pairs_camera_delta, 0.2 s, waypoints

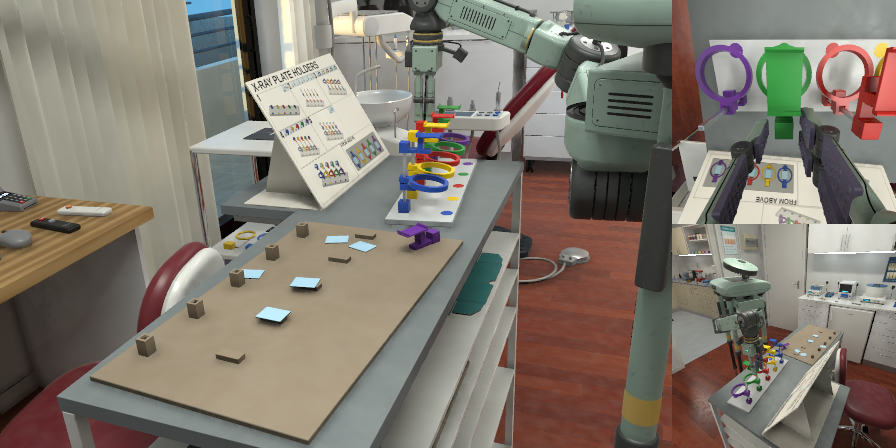R 201 -249 1451, 3 92 38, -31 37 -88, 33. Base. Camera 468, -7 -93 -37

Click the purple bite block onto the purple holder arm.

position x=+0 y=+0 z=+0 rotation rx=+0.0 ry=+0.0 rz=+0.2 grip=+4 | base forward=+0 left=+0 turn_left=+0.0
